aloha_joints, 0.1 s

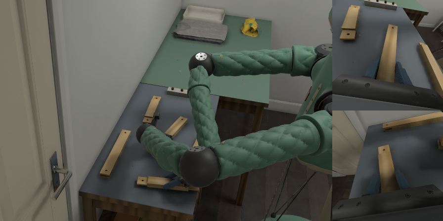R joints 84 -5 -107 103 -149 89 109, 638 327 25, 76 11 -64, 15 -99 0, 39. L joints 92 42 -117 102 -32 40 -87, 713 50 20, -21 -78 -59, -96 27 0, 45. Torso joints 600. Camera 434 1501 1156, 16 -81 -56, -97 -23 6
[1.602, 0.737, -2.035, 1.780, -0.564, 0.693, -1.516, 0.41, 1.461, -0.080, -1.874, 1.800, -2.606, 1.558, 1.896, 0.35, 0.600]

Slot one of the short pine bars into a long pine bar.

[1.601, 0.739, -2.033, 1.780, -0.563, 0.696, -1.517, 0.02, 1.461, -0.080, -1.874, 1.799, -2.606, 1.559, 1.896, 0.01, 0.600]
